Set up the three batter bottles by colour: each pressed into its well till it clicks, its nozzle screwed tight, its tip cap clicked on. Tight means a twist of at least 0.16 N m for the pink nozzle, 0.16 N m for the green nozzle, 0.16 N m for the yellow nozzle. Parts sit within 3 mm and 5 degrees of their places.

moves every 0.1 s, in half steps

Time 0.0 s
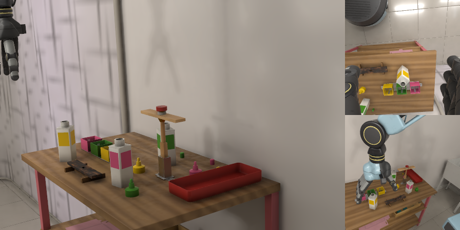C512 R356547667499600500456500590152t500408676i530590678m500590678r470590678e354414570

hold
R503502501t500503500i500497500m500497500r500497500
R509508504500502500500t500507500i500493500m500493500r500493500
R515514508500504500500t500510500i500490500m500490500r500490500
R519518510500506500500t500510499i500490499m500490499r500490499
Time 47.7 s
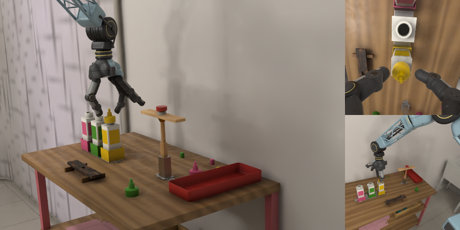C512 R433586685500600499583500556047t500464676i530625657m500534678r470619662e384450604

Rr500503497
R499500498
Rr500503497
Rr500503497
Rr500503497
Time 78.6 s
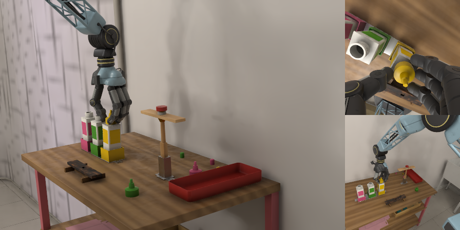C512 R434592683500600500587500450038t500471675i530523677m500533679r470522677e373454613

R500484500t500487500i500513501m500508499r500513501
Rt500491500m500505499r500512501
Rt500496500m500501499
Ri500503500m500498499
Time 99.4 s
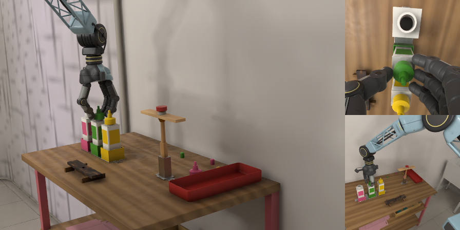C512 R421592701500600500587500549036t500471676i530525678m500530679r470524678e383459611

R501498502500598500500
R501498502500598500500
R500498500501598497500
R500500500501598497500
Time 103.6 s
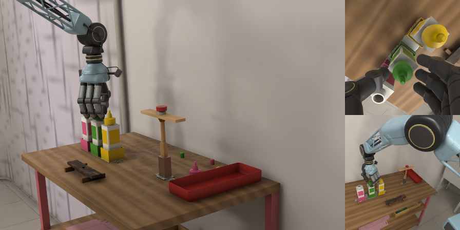C512 R422591701500600500474500404047t500464676i530534678m500534678r470534678e354466625

R499500498500404500500
R498500501498404501500e529488487
R500498500498404501500
R500498500500404500500
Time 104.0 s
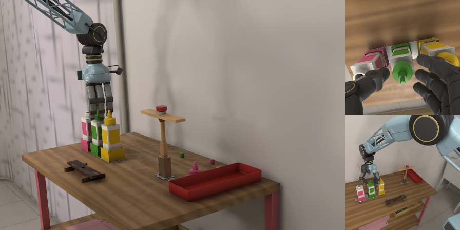C512 R421591701500600500542500409047t500464676i530534678m500534678r470534678e360463622

R501498497501404502500
R501500497501404502500
R500500500498404501500
R500500500500404500500
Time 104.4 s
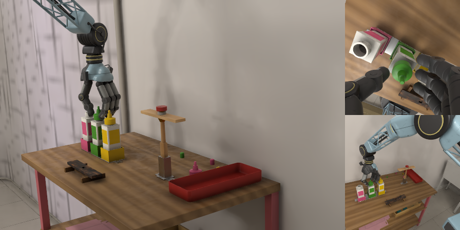C512 R421591701500600500591500458047t500464676i530534678m500534678r470534678e368460619

R500500500500404500500
R501500497500404500500
R499500498498404501500
R499500498498404501500
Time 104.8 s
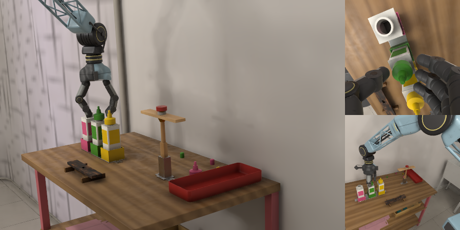C512 R421591701500600500596500527047t500464676i530534678m500534678r470534678e375459615

R502498499500402500500
R502498499501400502500
R500498500498398501500
R500500500498398501500
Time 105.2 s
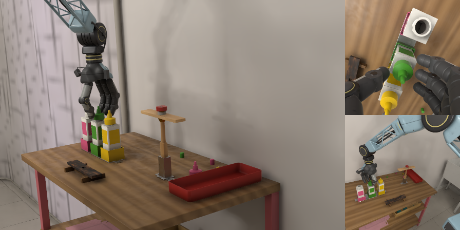C512 R422591701500600500554500584047t500464676i530534678m500534678r470534678e383458611

R500500500500400500500
R501500497500404500500
R501500497498404501500
R500502500498404501500
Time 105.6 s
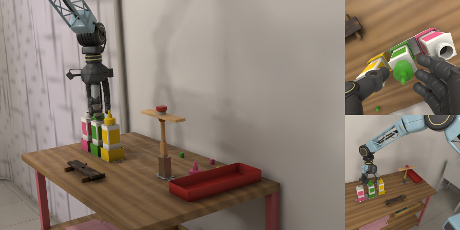C512 R421590701501600500485501599047t500464676i530534678m500534678r470534678e391459608

R501502502500404500500
R502500499500404500500
R499498498498404501500
R500500500498404501500
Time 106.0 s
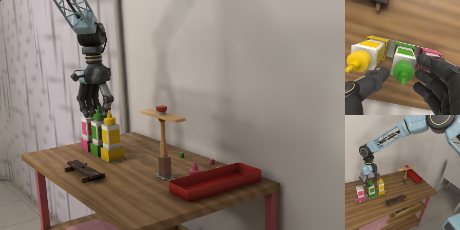C512 R421591701501600500425501566047t500464676i530534678m500534678r470534678e398461604

R500500500498404501500
R500500500501404502500
R500500500501404502500
R502500499500404500500
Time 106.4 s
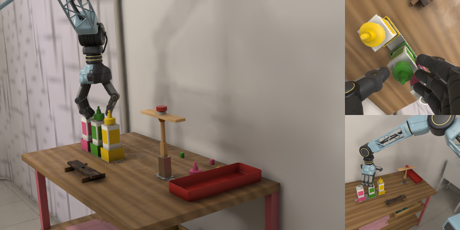C512 R421591701500600500400500501047t500464676i530534678m500534678r470534678e406464601

R500500500500404500500
R497502499498404501500
R499502498498406501500
R500500500500408500500
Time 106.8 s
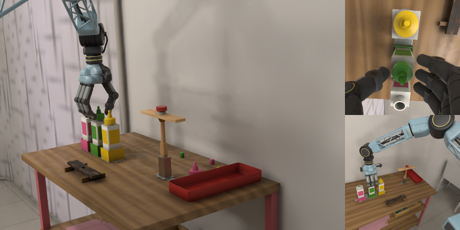C512 R421591701500600500423500437047t500464676i530534678m500534678r470534678e412468598

R500500500500408500500
R502500499500410500500t500501500m500499500
R501504502500428500500
R500510500500454500500
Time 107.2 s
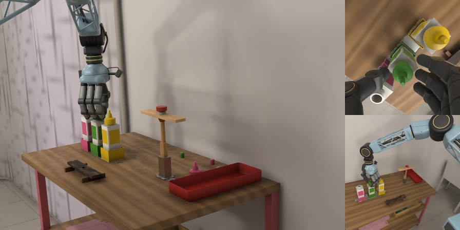C512 R422591701500600500474500403046t500464676i530534678m500534678r470534678e418472596

R498508501500478500500
R500502500500492500500
R500500500
hold
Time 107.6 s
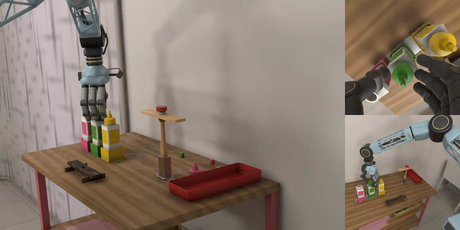C512 R421592701500600500484500401046t500464676i530534678m500533678r470534678e418474596

hold
hold
Rt500503500i500497500m500497500r500497500
Rt500506500i500493500m500493500r500493500
Rt500509500i500490500m500490500r500490500
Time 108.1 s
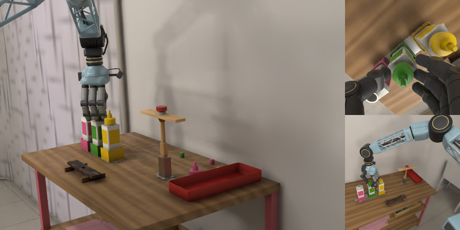C512 R421592701500600500484500401039t500468676i530530678m500530678r470530678e418474596

Rt500511500i500489500m500489500r500489500
Rt500508500i500494500m500499499r500494500
Rt500501499i500502499m500498498r500502499
Rr500504500
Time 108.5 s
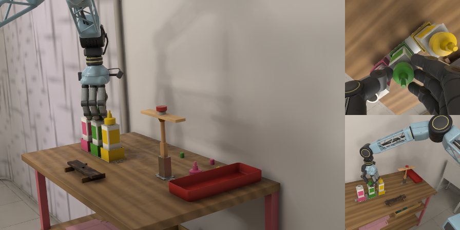C512 R421592701500600500484500401036t500471676i530524678m500530678r470524678e418474596

R499500498i500504500m500496499
Rt500503499i500500501m500495499r500500501
hold
hold
R500498500500514500500
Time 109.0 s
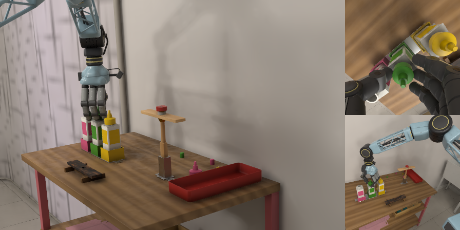C512 R421592701500600500483500401036t500470676i530525678m500529678r470525679e418474596

R500498500500532500500
R500498500500556500500
R501498497500578500500
R501498497500590500500
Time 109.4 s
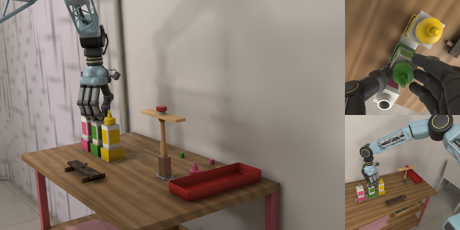C512 R422592701500600500442500419036t500470676i530525678m500529678r470525679e415471598

R499498498500594500500
R499498498500596500500
R499498498502596499500
R499498498502594499500
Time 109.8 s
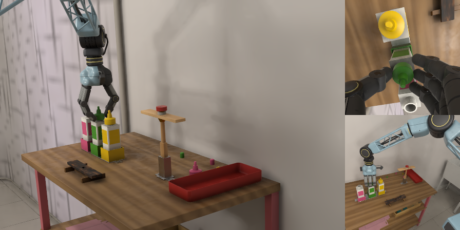C512 R421592701500600500403500475036t500470676i530525678m500529678r470525679e409467600

R500498500500594500500
R500498500500596500500
R499498498500596500500
R499498498502596499500
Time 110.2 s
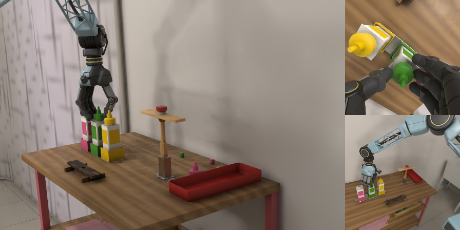C512 R421592701500600500410500543036t500470676i530525678m500529678r470525679e402463603

R500498500500594500500
R500498500500594500500
R500498500500596500500
R499498498502598499500
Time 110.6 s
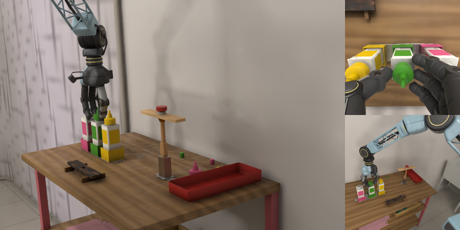C512 R421593701500600500458500591036t500470676i530525678m500529678r470525679e395461607

R500498500502598499500
R500498500500600500500
R500498500500600500500
R500498500500600500500
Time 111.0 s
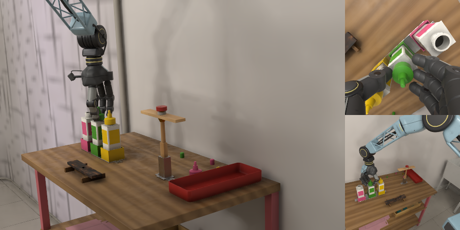C512 R421593701500600500529500596036t500470676i530525678m500529678r470525679e387459610

R498498501500600500500
R498498501500600500500
R500498500499598498500
R500498500499598498500
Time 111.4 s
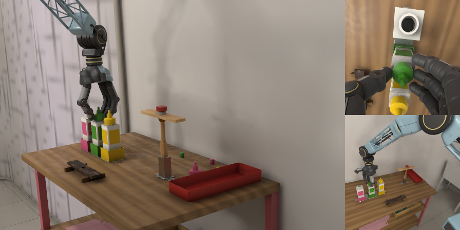C512 R421593701500600499585500553036t500470676i530525678m500529678r470525679e379460614

R500498500502600499500
R500498500502600499500
R500498500500600500500
R500500500500600500500
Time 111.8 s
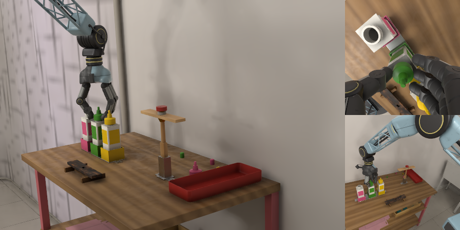C512 R421593701500600500598500482036t500470676i530525678m500529678r470525679e371461618

R502498499500600500500
R502498499501598497500
R500500500499598498500
R500498500500596500500
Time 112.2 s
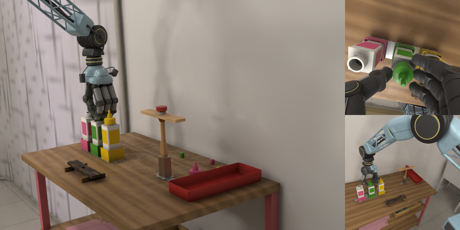C512 R421593701500600499562500422036t500470676i530525678m500530678r470525679e364463621

R502498499500584500500
R502498499502560499500
R500498500502536499500
hold
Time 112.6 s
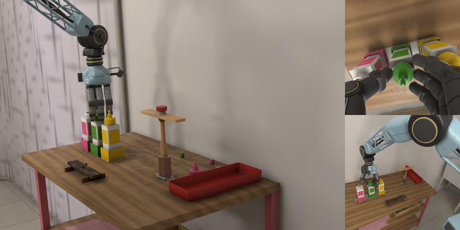C512 R422593701500600500528500404036t500470676i530525678m500530678r470525679e360464623

hold
hold
R500500500t500504499i500499499m500494499r500499499
R499500503t500507498i500498499m500493499r500498499
Rt500506499
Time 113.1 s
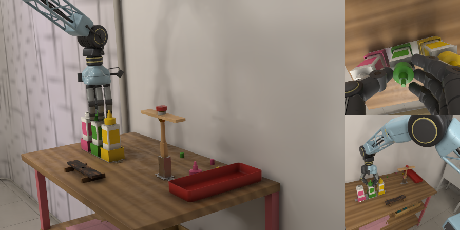C512 R421593702500600500528500404035t500471676i530524678m500530679r470524678e360464623

R499500503500502500500t500505499
R501500502500508500500t500504499
R501500502500516500500m500491498
R500500500500518500500t500505499i500499500m500490498
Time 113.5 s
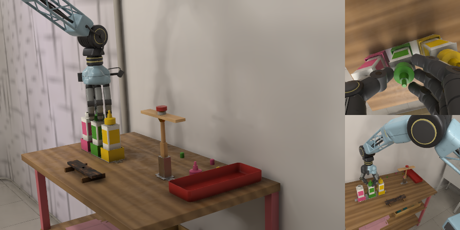C512 R422593702500600500521500402035t500472676i530524677m500531679r470523678e359465624

R500500500500518500500t500506498i500498499r500498499
R500500500500518500500t500508498m500489497
R500500500500520500500t500509497i500498499m500488497r500497499
R498500501500520500500t500509497i500498500
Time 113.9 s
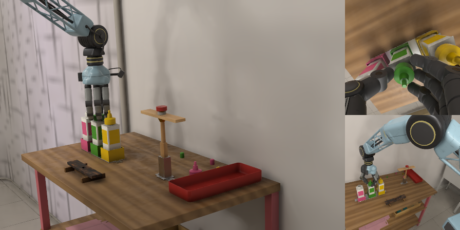C512 R422593702500600500508500400034t500473675i530522677m500531679r470521677e358466625

R500500500500518500500i500498500m500487497
R499500498500518500500t500509498i500498500m500486497r500498500
R499500498500518500500
R497500499500514500500i500498500
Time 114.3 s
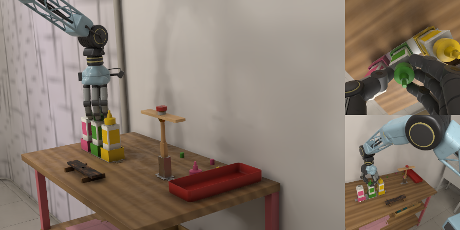C512 R422593702500600500495500400034t500473675i530520677m500531679r470519677e357466625

R498500501500510500500t500510497m500485496r500498500
R500500500500508500500
R500500500500508500500
R499500498500506500500
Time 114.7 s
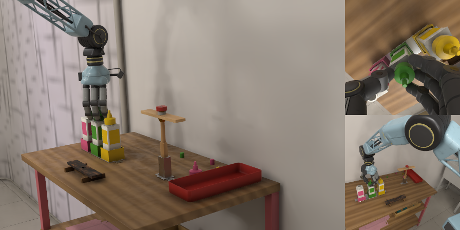C512 R422593702500600500490500400034t500474675i530518677m500531679r470518677e356467625

R499500498500506500500
R500500500500508500500
R500500500500508500500
R500500500500508500500
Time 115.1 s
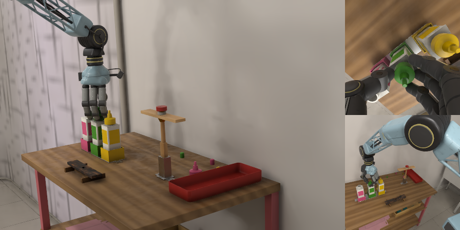C512 R422593702500600500486500401034t500474675i530518677m500531679r470518677e356467626

R500500500500508500500
R500500500500506500500
R500500500500498500500
hold
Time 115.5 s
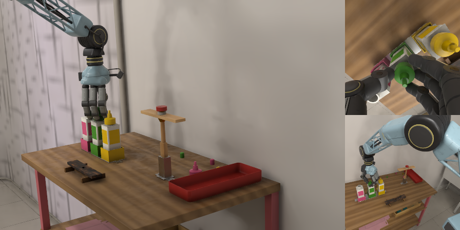C512 R422593702500600500485500401034t500474675i530518677m500531679r470518677e355467626

hold
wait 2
R501500497t500505499m500492498
R500500496t500501500m500499500
R499500494t500499500i500501500m500501500r500501500
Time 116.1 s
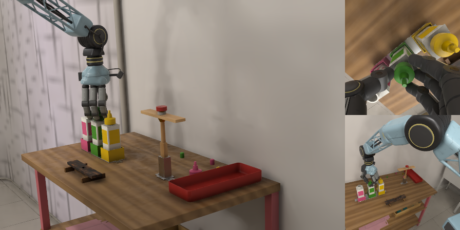C512 R422593702500600500485500401035t500473676i530518677m500531679r470518677e355467625

R499500494
Rt500500499i500502500m500501500r500502500
R500500496t500502499i500501500r500501500
R500492496t500499499i500504500m500503500r500504500
R501482497t500494500i500510501m500506500r500510501
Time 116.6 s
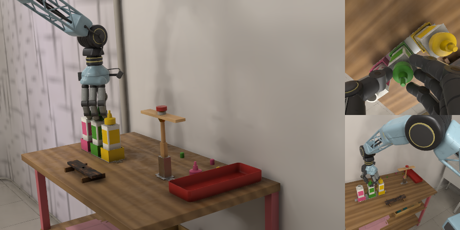C512 R422592701500600500485500401039t500470676i530520677m500533679r470520677e355466625

R501484497t500489500i500514501m500508499r500515501
Ri500513501m500505499r500513501
Rt500495500m500501499r500509501
hold
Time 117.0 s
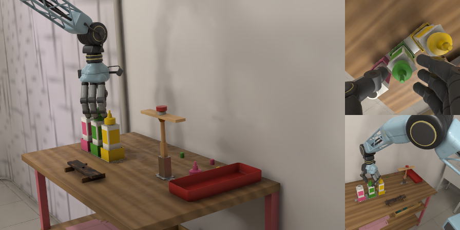C512 R422590701500600500485500401055t500461676i530534678m500539679r470534678e355465625

R500494500t500499500i500504500r500504500
R500472500500496500500r500503500
R500442500500492500500
R503408496500482500500t500499500
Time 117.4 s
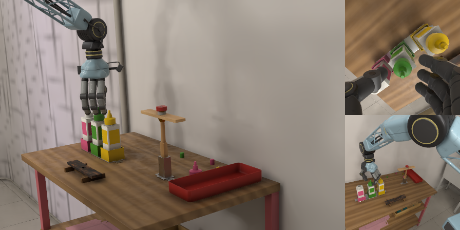C512 R422585701500600500488500401054t500460676i530538678m500538678r470538678e355462623

R512398493500470500500
R549434481500458500500
R586486470500450500500
R611526462499444503500
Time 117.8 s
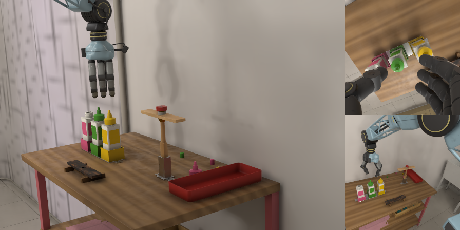C512 R431571698501600500516500401055t500460676i530538678m500538678r470538678e361455617

R615538460499440503500
R612542459500438500500
R612542459502434499500
R612544459500430500500
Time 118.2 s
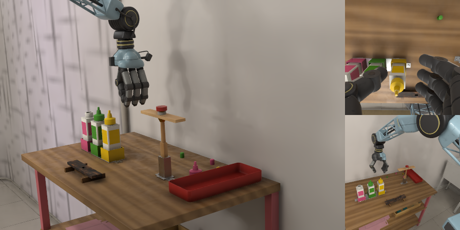C512 R454580690500600500558500419055t500460676i530538678m500538678r470538678e381462615

R612544459501430502500
R606544453501430502500
R601542442502428499500
R590542426502428499500
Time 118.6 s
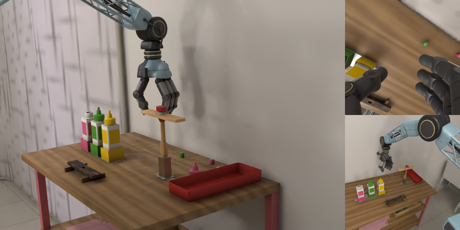C512 R477589680499600500591501458055t500460676i530538678m500538678r470538678e400470609

R578544411501430502500
R570544406501434502500
R569542405500436500500
R569540405500440500500
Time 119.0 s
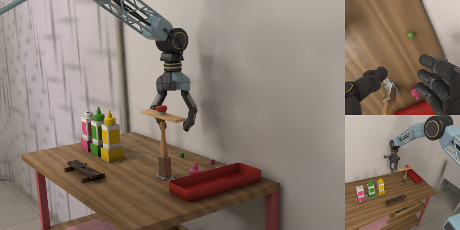C512 R492598661498600500600502506055t500460676i530538678m500538678r470538678e415472599

R569542405500444500500
R568542405500450500500
R563540410500456500500
R555534424500468500500
